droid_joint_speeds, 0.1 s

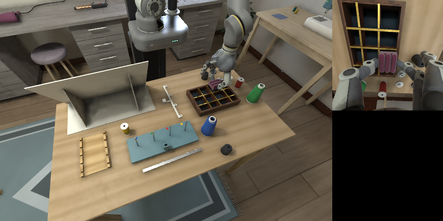R joints -94 52 -69 128 -98 -62 -4, 396 242 877, 0 -1 -100, -100 -4 0, 44, tips 0 -35 175, 30 95 176, 0 33 178, -30 95 176. Torso joints 754. Camera 855 -185 1418, -55 18 -81, 32 95 0

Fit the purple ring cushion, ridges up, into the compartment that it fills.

[0.09, 0.06, 0.05, 0.00, 0.15, -0.05, -0.08, 0.81, 0.000, 0.000, 0.000, 0.000, 0.000, 0.000, 0.000, 0.000, 0.000, 0.000, 0.000, 0.000, 0.002]
